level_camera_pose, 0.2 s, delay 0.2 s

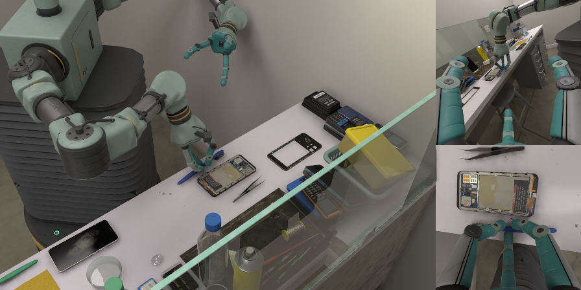R -34 886 826, 34 92 -17, -92 29 -26, 13, tips 0 -14 147, 13 7 148, -13 7 147. L -9 783 1158, -30 7 -95, -95 -8 29, 142, tips 0 82 147, 71 -41 147, -71 -41 147. Camera 905, 1 70 71, 100 -1 0
R491721456534592483408529474013t500500500i500500500m500500500 L498696539470507405405492529142t500500500i500500500m500500500

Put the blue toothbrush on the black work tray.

R491722457534592483408529474000t500508500i491496499m500499499
